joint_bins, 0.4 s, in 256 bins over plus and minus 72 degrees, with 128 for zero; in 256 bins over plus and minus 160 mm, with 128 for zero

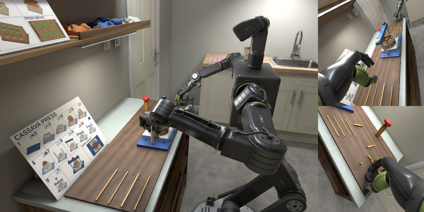R joints 106 87 -135 88 126 -32 -55, 412 -490 25, 0 -1 -100, 86 50 0, 35, tips 15 22 124, 24 72 125, 6 72 125, -10 40 66, -21 39 59. L joints 122 95 -114 113 124 -58 -44, 391 332 238, 15 -21 -97, -56 79 -26, 35, tips 15 -22 124, 24 -72 125, 6 -72 125, -10 -40 66, -21 -39 60. Torso joints 431. Base. Camera 164 1076 699, 24 -88 -40, -96 -27 0

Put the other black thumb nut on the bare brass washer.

128 128 128 128 128 128 128 60 128 131 128 128 123 128 128 123 128 128 128 128 128 128 128 128 128 128 128 128 128 128 95 128 128 128 128 128 128 128 128 128 128 128 128 128 128 128 128 128 128 128
